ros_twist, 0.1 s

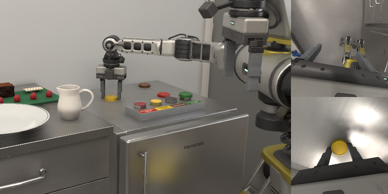R 409 -625 14, 0 0 -100, -94 35 0, 53. L 271 299 310, 0 0 -100, 0 -100 0, 110. Base. Camera 632 1137 516, -19 -94 -27, -98 19 3

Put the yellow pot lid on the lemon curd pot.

right_twist: {linear: {x: -0.038, y: 0.032, z: 0.058}, angular: {x: 0.00, y: 0.00, z: 0.00}}
right_gripper: {position: 0.051}
left_twist: {linear: {x: 0.000, y: 0.000, z: 0.000}, angular: {x: 0.00, y: 0.00, z: 0.00}}
left_gripper: {position: 0.110}
cmd_vel: {linear: {x: 0.000, y: 0.000}, angular: {z: 0.00}}
